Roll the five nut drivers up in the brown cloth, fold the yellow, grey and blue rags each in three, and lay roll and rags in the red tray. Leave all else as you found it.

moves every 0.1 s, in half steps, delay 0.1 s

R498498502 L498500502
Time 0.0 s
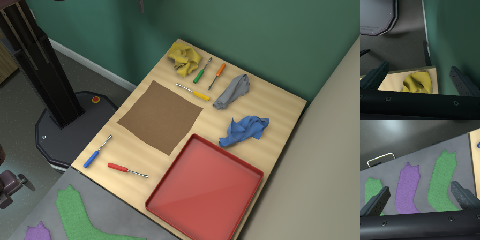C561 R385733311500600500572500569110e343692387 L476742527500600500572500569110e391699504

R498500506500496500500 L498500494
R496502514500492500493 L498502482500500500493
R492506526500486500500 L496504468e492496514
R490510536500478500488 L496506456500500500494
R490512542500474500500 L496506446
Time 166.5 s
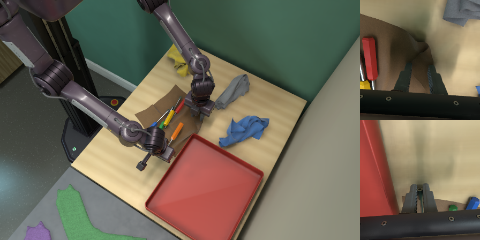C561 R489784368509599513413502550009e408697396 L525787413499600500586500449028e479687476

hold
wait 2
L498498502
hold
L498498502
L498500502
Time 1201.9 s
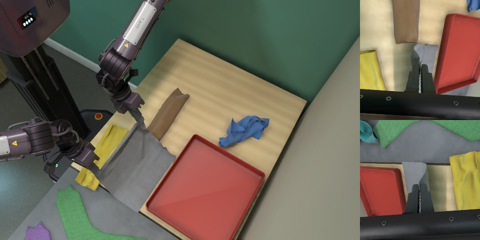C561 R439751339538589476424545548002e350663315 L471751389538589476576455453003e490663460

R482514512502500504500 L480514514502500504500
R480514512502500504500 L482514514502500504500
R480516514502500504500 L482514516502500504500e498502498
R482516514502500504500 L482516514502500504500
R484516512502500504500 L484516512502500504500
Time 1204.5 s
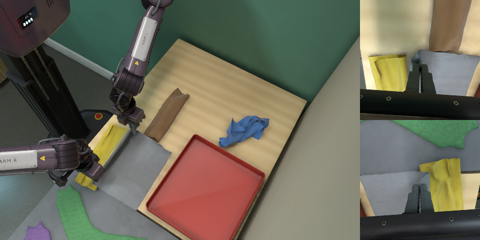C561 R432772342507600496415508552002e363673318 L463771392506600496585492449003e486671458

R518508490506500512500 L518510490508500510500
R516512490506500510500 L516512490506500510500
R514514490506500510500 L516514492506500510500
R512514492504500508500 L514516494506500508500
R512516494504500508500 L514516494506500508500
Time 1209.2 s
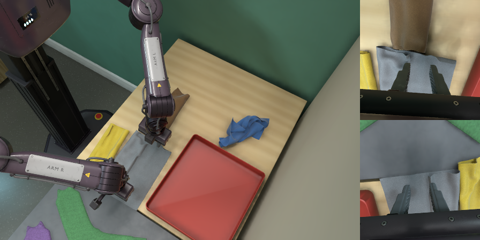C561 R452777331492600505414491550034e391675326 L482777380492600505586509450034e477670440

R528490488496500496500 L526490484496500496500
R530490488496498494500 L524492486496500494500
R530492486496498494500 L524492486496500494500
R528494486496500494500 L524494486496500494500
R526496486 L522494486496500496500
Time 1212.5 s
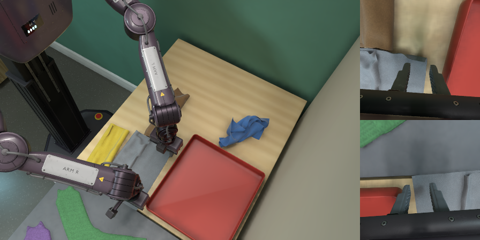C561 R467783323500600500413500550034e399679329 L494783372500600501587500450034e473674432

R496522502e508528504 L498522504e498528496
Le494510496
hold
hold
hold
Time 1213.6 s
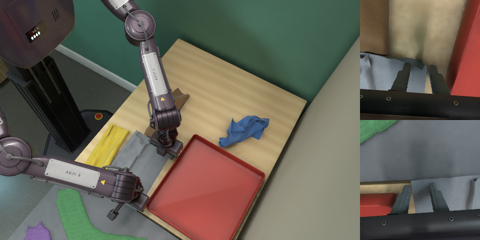C561 R466787323500600500413500550034e399685329 L494788372500600501587500450034e473680432

R496504504 L496504506
R494504504500500502492 L494504508500500500491
R494504506 L494504508
R496504504500500500495 L496504506500500498496
R494504504 L494502508
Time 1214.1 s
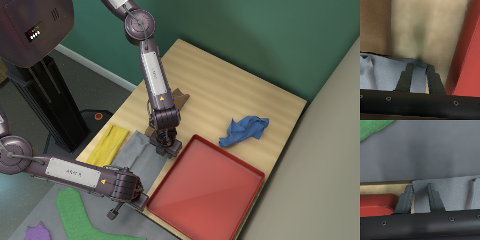C561 R466788324499600500413500550026e400686330 L493788372500600500587500450025e473680433

R494504504500500498496 L496504506498500500496
R492502504 L494504506
R492502504500500500496 L494502508500500500495
R492504504 L494502508
R492504504498502500493 L496502508500500500493
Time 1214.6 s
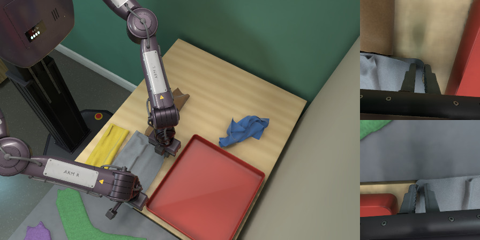C561 R465788324500600500413500549013e398686328 L492788373500600500587500450013e474680434

R490504506498502500493 L492502508500500500493
R490504506500500500500 L492504510
R488504506 L492502510
R488504504 L492502510
R490504504
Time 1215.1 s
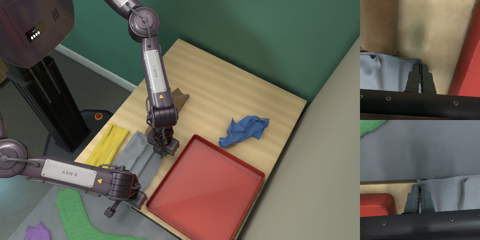C561 R464788325500600500413500550004e396686328 L491788373500600500587500450004e476680436

L496504508
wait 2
R494502500
hold
R494504500500500502495
hold
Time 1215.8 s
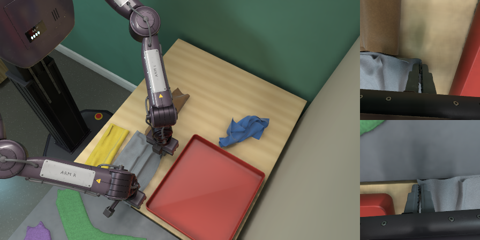C561 R463788326500600500413500550004e396686327 L490788374500600500587500450004e476680436

hold
hold
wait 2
R496498500 L498500506
R496494500 L498496508
R496486500 L498488508
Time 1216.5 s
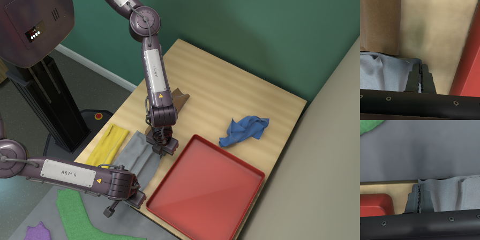C561 R463788326500600500413500550002e396686327 L490788374500600500587500450004e476680436

R496478502 L496480506498500500495
R494474504 L494478506
R494474504 L494476508
R492474506 L492476508
R490474506498500500500 L494478508
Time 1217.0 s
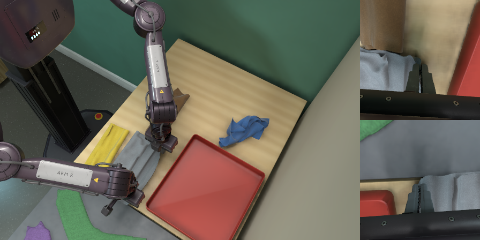C561 R462783326500600500413500550002e394685325 L489783374500600499587500450003e480678440

R490476508 L492480508
R488478508 L490480510
R488482508 L488482512
R488484510500500498500 L488484512
R486484512498500496500 L488486512500498498500
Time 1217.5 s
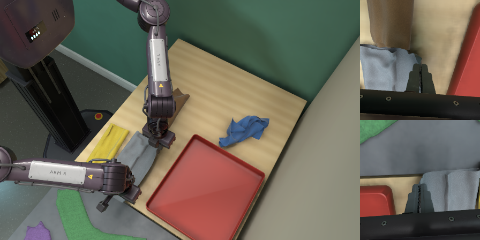C561 R460777327500600499413500550002e390683322 L487778376500600499587500450002e483676443

R482484512 L484488512498498496500
R480486512498500498500 L482488514498500496500
R480488514498500496500 L482488514498502496500
R480490514498500496500 L482490516498500496500
R480490514498500496500 L480494516498500498500
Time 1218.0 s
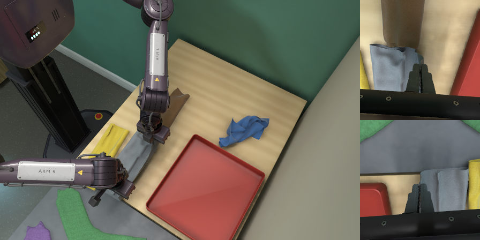C561 R455773330503600498413504550002e383682319 L483775379503600498587496450002e486675448

R480494514 L480496516498500498500
R480496514496500498500 L482496514498500496500
R480498512496500496500 L482500514496500494500
R480502514496500494500 L482502514
R480504514 L482502514498500496500
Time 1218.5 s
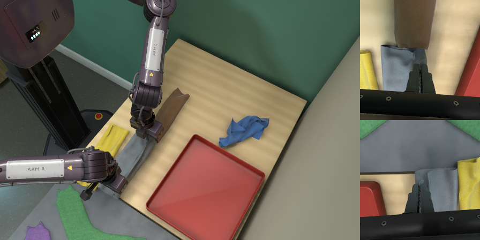C561 R450772333507600496414508550002e377682317 L478774382507600495587492451002e487676452

R480504514496500496500 L484504514498500494500
R480506512496500494500 L484506514496500494500
R480508512 L484506514496500496500
R482508512496500496500 L484508514498500496500e500500502
R482510512496500496500 L486508512498500496500
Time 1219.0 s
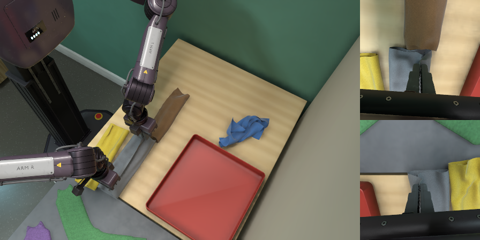C561 R445774336511599493414513549002e370682317 L474775384511599493586487451002e488677455

R484510512496500496500 L488508510496500496500
R486512510498500496500 L488512512498500496500
R488514510498500496500 L490514512498500496500
R488516508496500496500 L488514510498500496500
R488518508496500496500 L490514508498500496500
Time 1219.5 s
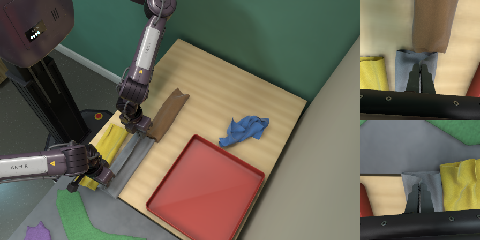C561 R441778338515598491415517549002e366683317 L470779387514599491586483451002e487679456

R490516506 L492514508498500496500
R494512504498500498500 L494512506
R496510504 L496508506498500498500
R496504504
R498500504500500498500 L500500504
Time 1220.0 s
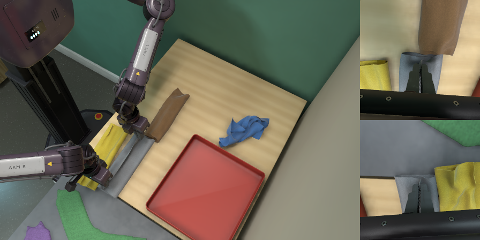C561 R439782340517598489415520549002e364684317 L468782388517598489585480452002e487681456

hold
hold
hold
hold
R498500502 L500502504
R498502502
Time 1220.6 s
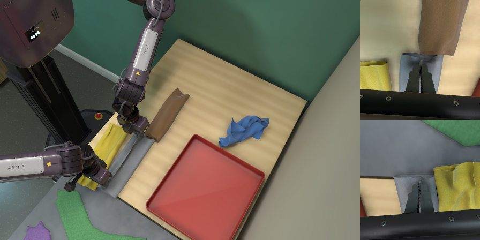C561 R439782340518598489415521549002e363684317 L468782388517598489585480452002e487681456

R496504502 L498504506
R496502502 L496502506
R496500504500500502510 L496502506502500500510
R494500504502500504507 L496500506504500502507
R494498504504502508516 L494498508506500506516
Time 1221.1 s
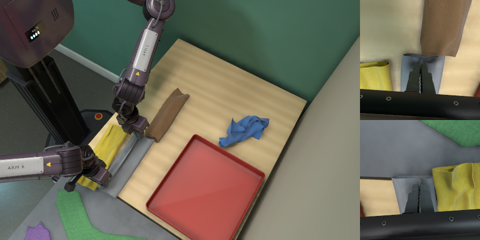C561 R438783340517598489415520549002e363684317 L467783389517598489585480451002e486682456

R492498504504502510500 L492498508506500508500
R492496506504500510523 L492498508506500510524
R492496510506500508500 L492496506506500508500
R492496508504500508515 L490496506504500508521
R492498506504500506500 L490496506502500506500
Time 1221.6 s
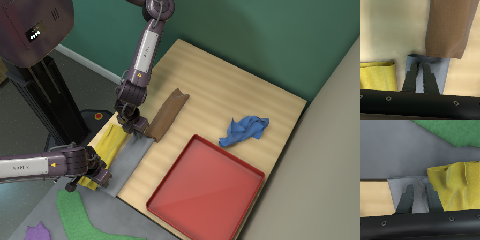C561 R436783341509599494414511550027e366685318 L465783390510599495586489451018e486682455

R494498506502500504500 L496498506502500504500
L498498504502500502500
L498498502
hold
hold
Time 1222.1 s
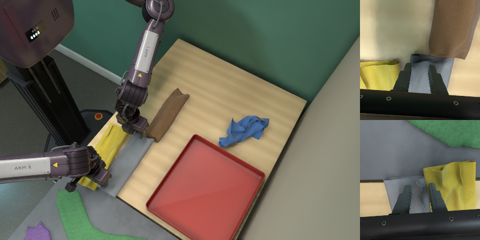C561 R435783342506600495414507550030e367685318 L464783391506600497587493450030e486682455

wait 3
R500498502 L500500502
hold
L500500502
hold
hold
R498498502504500504500 L500500502500500502500
R498500502506500508500 L500500502502500504503
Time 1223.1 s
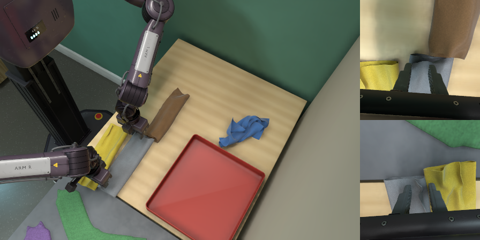C561 R435783342506600496414507550030e367685318 L464783390506600497587493450030e486682455

R498500500508498512500 L500500504504500506500
R498500502510498516500 L498500504504500508504
R496500502512500518500 L498500504506500510500
R494500502512500518500 L498498506506500510505
R492498504510500514500e532494502 L496498504504500508500
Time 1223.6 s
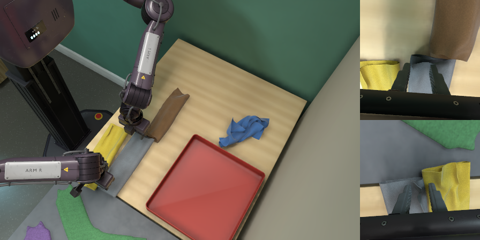C561 R434784341492600505414490549030e373686319 L464783391499600501587502450035e485682454

R488496508506500510500e522490498 L494498504504500508500
R482496510504500506500e512490498 L494498506504500506500
R480498512504500506500e506492498 L494498508504500506500
R482498512e508494498 L494498506504500506500
R482498512502500504500e508494498 L494498506504500506500
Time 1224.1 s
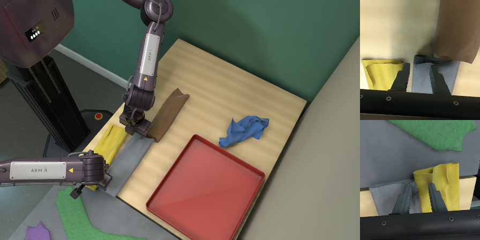C561 R430783343484598511415481549030e377684319 L463783392492600505586509450035e485682453

R488498508502500504500e508492498 L496498504504500504500
R494498506e508492498 L498498504
R498494506498500496500 L498494504498500500500
R498492504496500492500 L500492502496500496500
R498488502494500492500 L500488502496500494500
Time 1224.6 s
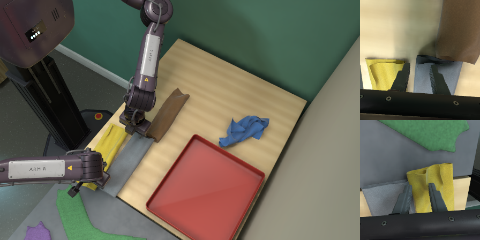C561 R428783344484598511415481548030e377682318 L462783392490599506586512451035e484682452

R498486502494500492500 L500486504496500494500
R500484502494500490500 L500484502496500496500
R500482502494500490500 L500482502496500496500
R500478502494500492500 L502480502496500494500
R500478502494500492500 L500478502496500494500
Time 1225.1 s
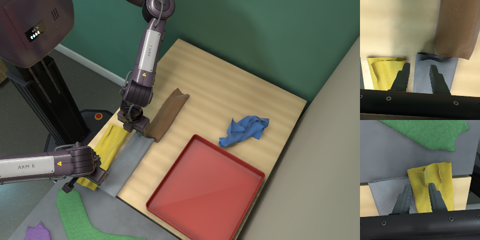C561 R428779344493600505414491549030e371680316 L463779392495600503587506450035e486681455

R500478502494500492500 L500478502496500494500
R500478502494500492500 L500480504
R500482502496500494500 L502484504498500496500
R500488502498500496500 L502488502
R500492502 L500492502
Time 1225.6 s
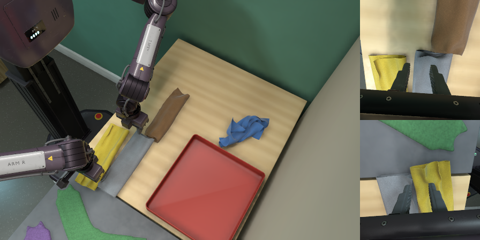C561 R428774344499600501413499550030e367677314 L463774392500600500587500450035e488678456

hold
R500498502
hold
hold
R500494504500502500500 L500494504496498500500e506492506
R502488504500504498500 L500486504490494500500
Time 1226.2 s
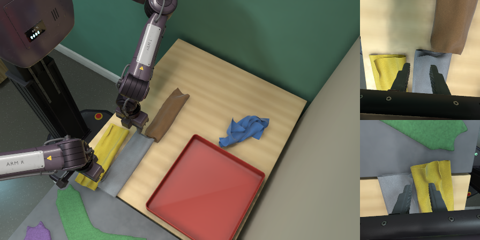C561 R428773344500600501413499550030e366677314 L463773392500600500587500450035e488678456

R504482504500506498500 L504478504486490500500
R506476506502508498500 L506474504482488500497
R508474508502510496500 L508472504478486500500
R508474508502510496500 L508468502476484500500
R510474508502510496500 L510468502474484500500
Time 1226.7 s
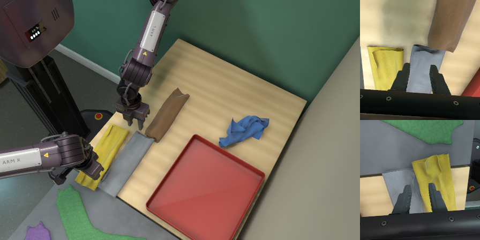C561 R430768345502600502417501556030e365676313 L465767392501599484592493461035e492676467

R510476508502510496500 L512470502474484500496
R508480508502510496500 L514472502476486500500
R508480508502512496500 L514472502476486502500
R510480508502512496500 L514474502476484502500
R510482508502512496500 L516474502476484500500
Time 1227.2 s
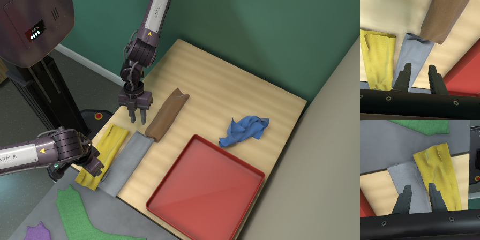C561 R433762347507600504424503564030e365674313 L468759392505592462596486477030e493675485

R510482510502510496500 L520474502474484500500
R512482510502510496500 L522474502474484500500
R512484510502512496500 L522474502476484500500
R512484508502512496500 L524474500476484500500
R512486508502512496500 L526476498474484500500
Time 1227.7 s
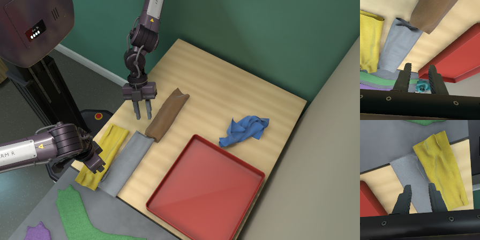C561 R436758349511599505431504572030e365674313 L474752392512581443598483496030e490674501

R512486508502512496500 L528476498474484500500
R512486510502510496500 L528476500476486500500e488494532
R512488510502510496500 L530478500476486500500e490494526
R512490508502510496500 L530480498476484500500
R510492508502510496500 L528482498478486500500
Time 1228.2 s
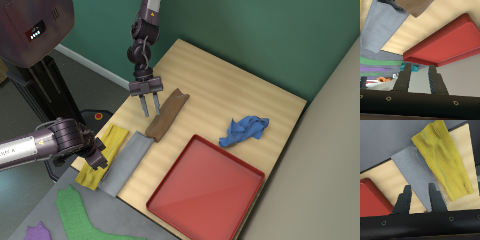C561 R440754351515599505439505579030e366674313 L483746392522567429598484515030e486673512

R508494506502508498500 L522486500484490500500
R504496506502506498500 L516490502488492500500
hold
R500498502
Re506494498
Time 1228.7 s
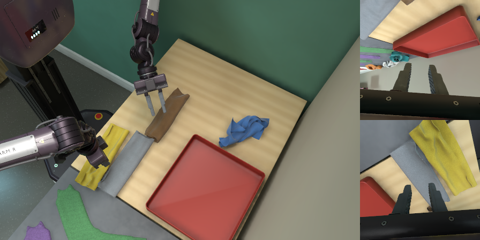C561 R442753352517598506444505583030e366674313 L488743392527558423596486524030e484673515

hold
hold
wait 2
R496500500 L496498498
hold
R496500500
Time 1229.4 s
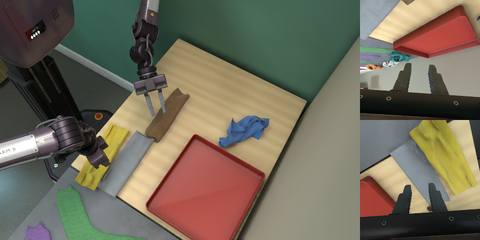C561 R442753352517598506444505583030e367673313 L487743392527558423596486524030e484673515

hold
hold
hold
Le496508502
Le486520508
L496498500e476532514
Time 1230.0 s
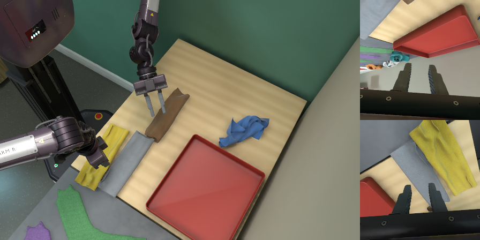C561 R442753352517598506444505583030e367673313 L487743391527558423596486524030e483674515

Le474536514
L498500502e472536512
Le472534512
Le470536510
Le466538508
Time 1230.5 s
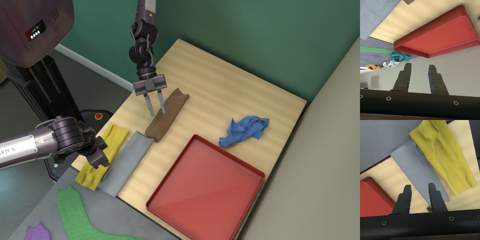C561 R442753352517598506444505583030e366673313 L487743391527558423596486523030e476683519

Le464538508
Le462538506
Le458542504
Le454542500
Le452544498
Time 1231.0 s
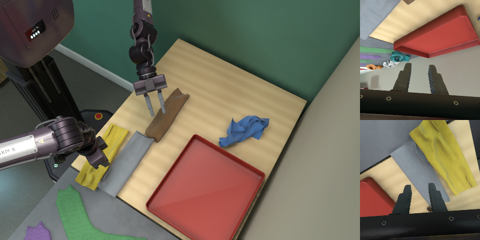C561 R442753352517598506444505583030e366673313 L487743391527558423596486523030e466693522

L498498500e448546494
Le442548490
Le436546485
Le432546479
Le430546473
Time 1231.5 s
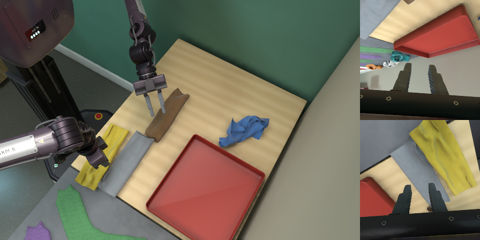C561 R442753352517598506444505583030e367673313 L487743391527558423596486523030e450705520

Le428546467
Le426542459
Le426536453
Le452522466
hold
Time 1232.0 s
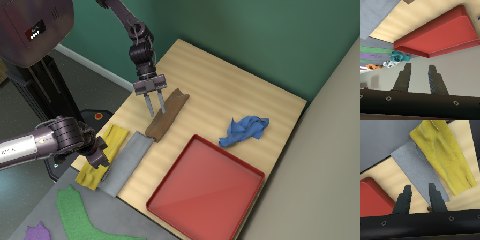C561 R442753352517598506444505583030e367673313 L487743391527558423596486523030e430716511

hold
hold
R510498510500504498500 L504496512496498500500
R520498520500508498500 L508492522494496500500
R532498532502512496500 L512490534492494500500
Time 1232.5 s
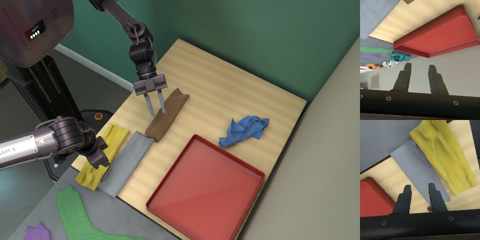C561 R443753353517598506445505583030e367674313 L487743392528558423596486524030e427717511

R544498538504516494500 L518488544488492500500
R552498544504520492500 L522486550486492500500
R554498548504522492500 L522486552484490500500
R556498550504522492500 L522486554484490498500
R556498548504522492500 L522484554484490498500
